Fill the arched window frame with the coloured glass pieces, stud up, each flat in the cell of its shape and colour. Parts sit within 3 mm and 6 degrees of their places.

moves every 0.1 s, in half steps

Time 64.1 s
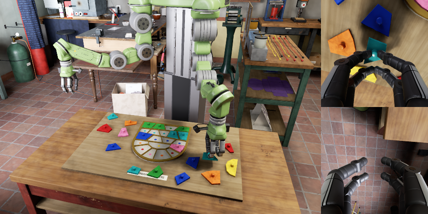C529 R362651575500600500485500401027t518479646i518521647m482521646r482479646e430615600 L545661443500600500494500600007t518511646i518488646m482494644r482505644e547614519

L415490569501508502500
L411496575501508502500e477508555
L411500575503510501500e481512553
L412502577503510501500e485506553
L413502578503508501500
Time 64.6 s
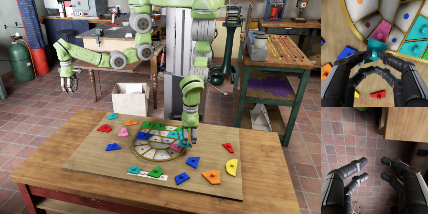C529 R361651576500600500485500401027t518479646i518521647m482521646r482479646e430615600 L521660463500600499503501600007t518511646i518488646m482494644r482506644e541616535

L415500582501508502500e492506548
L416500584501510502500e494510543
L416502586503510501500e495504537
L420508584503510501500e497506532
L428516578501508502500e498512525
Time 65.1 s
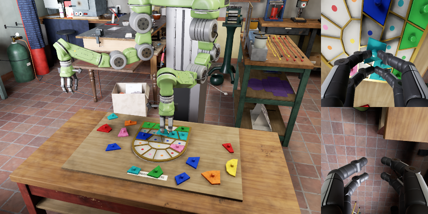C529 R361651576500600500485500401027t518479646i518521647m482521646r482479646e430615600 L498661485501600499512501599007t518511646i518488646m482494644r482506644e540618547

L448520560501506502500e499514516
Re499498498 L469518537e499512507
L486510518
L498502505
hold
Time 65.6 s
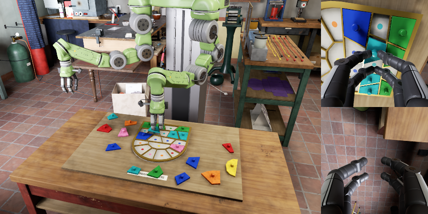C529 R361651575500600500485500401027t518479646i518521647m482521646r482479646e430615600 L490664494500600499514501599007t518511646i518488646m482494644r482506644e540620550

hold
L501504502
L499508503500498500500
L499512503
L501516502
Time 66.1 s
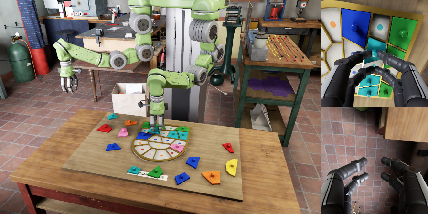C529 R361651576500600500485500401027t518479646i518521647m482521646r482479646e430615600 L489666494500600500513500599007t518511646i518488646m482494644r482506644e540621550

L503514501
L503508501
L503504501
hold
hold
Lt500490496i500515494m500510496r500490496
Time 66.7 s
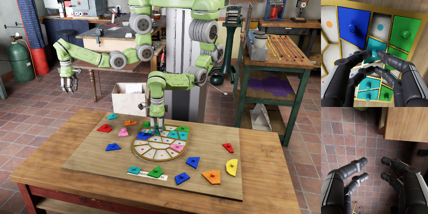C529 R361651576500600500485500401027t518479646i518521647m482521646r482479646e430615600 L489668494500600500513500599008t518511646i518488646m482494644r482506644e541622550

Lt500497499i500505499m500503499r500497499
L503498501t500501500i500499500m500499500r500501500
Lt500501500
Lt500502499i500498499m500498499r500502499
L501496502t500502500m500498500r500502500
L501484502t500505500i500495500m500493501r500507501
L501474502t500506501i500494501m500490502r500510502
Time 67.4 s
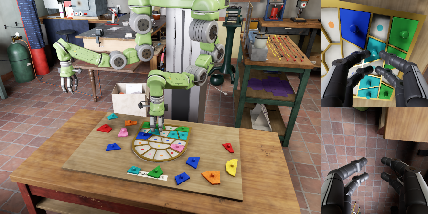C529 R361651576500600500485500401027t518479646i518521647m482521646r482479646e430615600 L489666494500600500513500599018t518517646i518483646m482489645r482511645e541621550

L492474502t500505500m500490502r500510502
L474478501i500497500m500493501r500507501
L445486501500498500500m500496501r500504501
L419494502500496500500
L404498503
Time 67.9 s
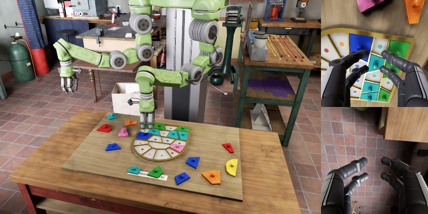C529 R362651576500600500485500401027t518479646i518521647m482521646r482479646e430615600 L475662495501600500512500599025t518521646i518479646m482480646r482520646e534617545

L400500503501498502500m500499500r500501500
L404504503501496502500
L413510503
L435514504499498503500
L461514503
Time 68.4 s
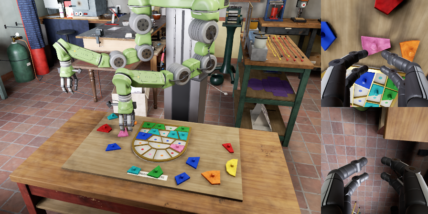C529 R361652576500600500485500401027t518479646i518521647m482521646r482479646e430615600 L452665496501600500509499600025t518521646i518479646m482479646r482521646e517614537

L487508501
L500502500
hold
hold
hold
hold
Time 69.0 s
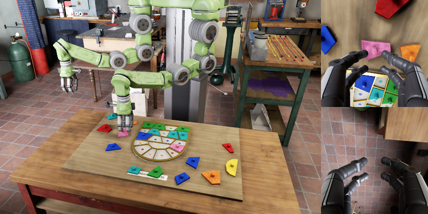C529 R361651576500600500485500401027t518479646i518521647m482521646r482479646e430615600 L451666496500600500509500600025t518521646i518479646m482479646r482521646e516614537

hold
hold
L504500500
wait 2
L503498501
L503502501t500496500i500505500m500505500r500496500
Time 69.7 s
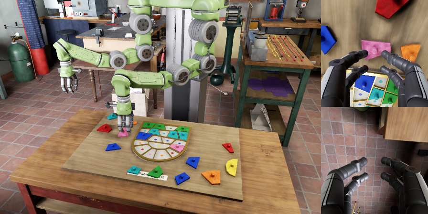C529 R361651576500600500485500401027t518479646i518521647m482521646r482479646e430615600 L451666496500600500509500600025t518521646i518479646m482479646r482521646e516614537

L503512501
L503516501t500496500i500505500r500496500
L503512501t500496500i500505500m500505500r500495500
L503506501t500496500i500505500m500505500
L503502501t500496500i500505500m500505500r500495500
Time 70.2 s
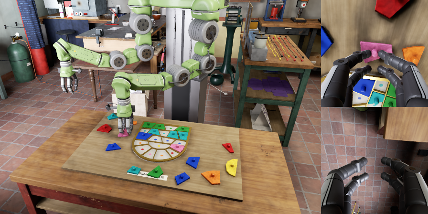C529 R361651576500600500485500401027t518479646i518521647m482521646r482479646e430615600 L451669496500600500509500600012t518514646i518486647m482486647r482514646e516616537

Lt500496500i500504500m500504500r500495500
Lt500497499i500505498m500504498r500496498
Lt500492496i500512494m500510495r500490495
Lt500488494i500519490m500516492r500485492
L502492499t500487494i500519491m500514493r500487493
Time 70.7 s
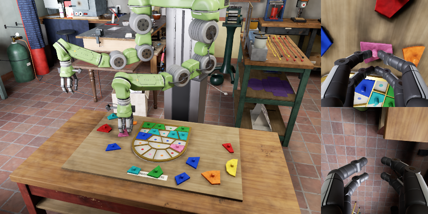C529 R361651576500600500485500401027t518479646i518521647m482521646r482479646e430615600 L451669496500600500509500600008t518512646i518489646m482494644r482506643e516616537

L503478501t500487494i500519491m500513494r500488494
L506466495500502500500
L515462484500506500500
L531468463500514500500
L553478438500522500500
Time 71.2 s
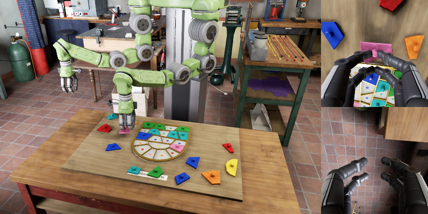C529 R361651576500600500485500401027t518479646i518521647m482521646r482479646e430615600 L456661490500600500517500599007t518512646i518489646m482495643r482506643e517612536

L566486420500528500500
L571494411500532500500
L573498411500534500500
L573498411498534501500
L570502414498534501500
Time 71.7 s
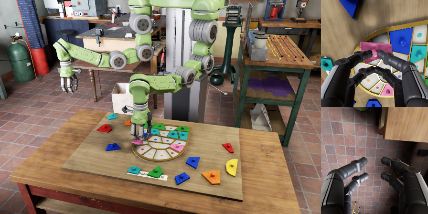C529 R361651575500600500485500401027t518479646i518521647m482521646r482479646e430615600 L475660465500600501546500589007t518512646i518489646m482495644r482506643e521613526

L567510418497532499500
L556516432499526498500
L539518455500518500500
L520512477
L508504494497502499500
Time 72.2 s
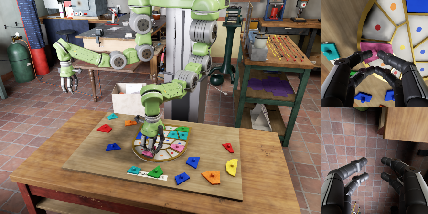C529 R361651575500600500485500401027t518479646i518521647m482521646r482479646e430615600 L485664452500600501561499579007t518512646i518489646m482495644r482506643e524614517

hold
hold
hold
hold
L500504500500504500500
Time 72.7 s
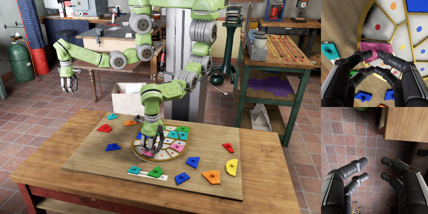C529 R361651576500600500485500401027t518479646i518521647m482521646r482479646e430615600 L485664452500600500561500579007t518512646i518489646m482495644r482506643e524615517

L500508500500506500500
L500512500
L501512502
L501512502
L503510501
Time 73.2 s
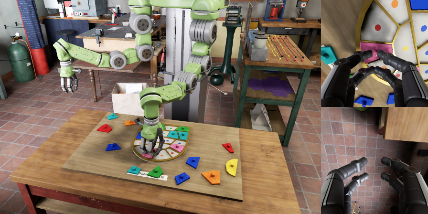C529 R361651576500600500485500401027t518479646i518521647m482521646r482479646e430615600 L485668452501600500563499578007t518512646i518489646m482495644r482506643e524616517

L503504501
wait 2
Lt500490496i500514494m500509496r500491496
L503500501t500497499i500505499m500503499r500497499
Lt500501500i500499500m500499500r500501500
Lt500501500i500499500m500499500r500501500
Lt500502500i500498500m500498500r500502500
L503496501t500502500i500498500m500498500r500502500
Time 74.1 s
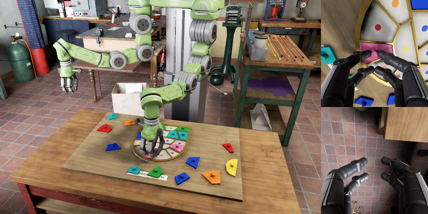C529 R361651575500600500485500401027t518479646i518521647m482521646r482479646e430615600 L485668452501600500563500578012t518514646i518486646m482493644r482509644e524616517

L503484501t500506500i500494500m500492501r500506501
L500472500i500493500m500489502r500509502
L496472491500494500500t500504500i500495500m500490502r500509502
L488478479500484500500m500493501r500507501
L472486455501468502500t500501500i500499500r500504501
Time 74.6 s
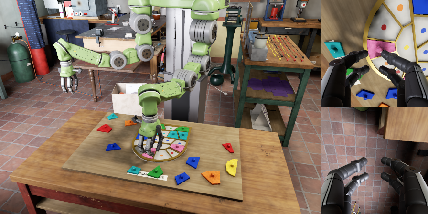C529 R362651576500600500485500401027t518479646i518521647m482521646r482479646e430615600 L482663448500600500556500583025t518520646i518480646m482481646r482519646e522612515

L461496435499452503500
L455504424498446501500m500499500
L455510428498448501500r500501500
L467512449498462501500
L482512471498476501500
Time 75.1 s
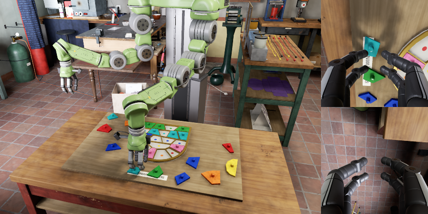C529 R361652575500600500485500401027t518479646i518521647m482521646r482479646e430615600 L472665432501600501519499598026t518521646i518479646m482480646r482520646e512599498

L494506487
hold
hold
L502500504498500501500
L501500502
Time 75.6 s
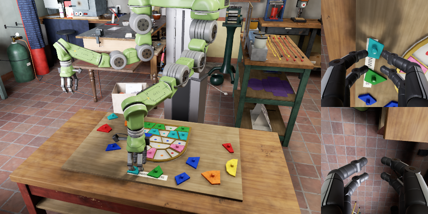C529 R361651576500600500485500401027t518479646i518521647m482521646r482479646e430615600 L471666430500600500514500599026t518521646i518479646m482480646r482521646e511598496

L503500501t500498500i500502500m500502500r500498500
L503508501t500496500i500505500m500504500r500496500
L502518504t500496500r500496500
L502516504t500496500i500505500m500504500r500496500
L504510503t500496500i500505500m500504500r500496500
